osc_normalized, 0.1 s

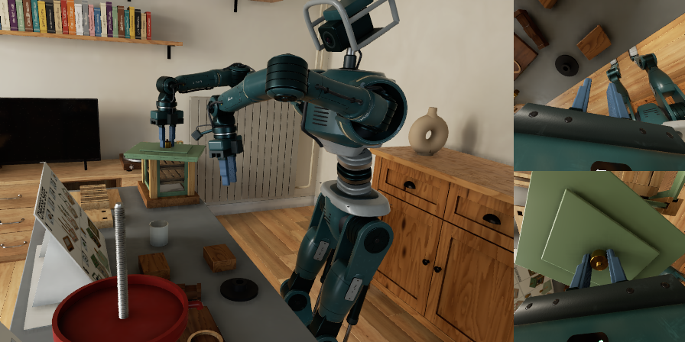R 574 -286 272, 1 1 -100, -84 -54 -1, 27. L 401 98 253, -12 10 -99, -62 -78 0, 28. Base. Camera 572 1188 593, -22 -94 -27, -98 21 6

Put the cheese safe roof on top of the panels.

[-0.001, -0.072, 0.001, 0.001, 0.000, -0.105, 1.00, 0.000, 0.000, 0.000, 0.000, 0.000, 0.000, 0.49, 0.000, 0.000, 0.000]
